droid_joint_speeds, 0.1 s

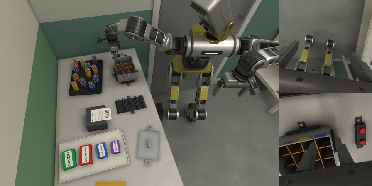R joints 149 40 70 110 53 57 -71, -43 -577 115, 0 0 -100, -97 -24 0, 39. L joints 127 10 -96 79 -54 97 -111, 403 -7 300, 0 0 -100, 0 -100 0, 110. Torso joints 330. Base. Camera 852 -421 934, -58 1 -81, 0 100 1

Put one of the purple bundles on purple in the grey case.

[0.12, 0.65, -0.19, -1.23, -0.10, 0.45, 0.42, 0.64, 0.00, 0.00, 0.00, 0.00, 0.00, 0.00, 0.00, 0.00, 0.000, 0.000, 0.000, 0.00]
